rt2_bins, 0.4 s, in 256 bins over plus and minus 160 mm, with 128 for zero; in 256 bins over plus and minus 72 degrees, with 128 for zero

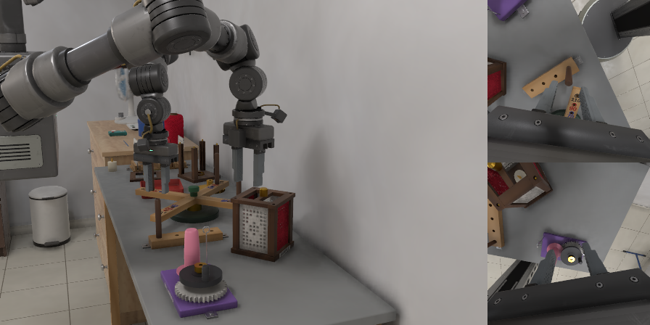R 527 -324 250, 0 0 -100, 46 -89 0, 48. L 375 -30 163, 0 0 -100, -72 69 0, 40. Base. Camera 158 -1359 541, 32 92 -23, 94 -33 0

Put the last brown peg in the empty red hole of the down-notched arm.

0 128 128 128 128 128 128 143 128 129 96 128 128 128 162 128 128 128
